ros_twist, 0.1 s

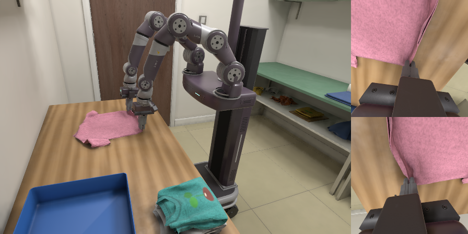R 471 -135 811, 8 3 -100, 99 11 8, 3. L 448 82 811, 9 -3 -100, -99 -11 -8, 3. Base. Camera 646 966 1326, -35 -82 -45, -93 36 5

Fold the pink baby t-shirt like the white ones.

right_twist: {linear: {x: 0.039, y: 0.009, z: 0.103}, angular: {x: 0.07, y: -0.09, z: -0.04}}
right_gripper: {position: 0.000}
left_twist: {linear: {x: 0.047, y: 0.009, z: 0.101}, angular: {x: 0.00, y: -0.11, z: -0.04}}
left_gripper: {position: 0.005}
cmd_vel: {linear: {x: 0.000, y: 0.000}, angular: {z: 0.00}}
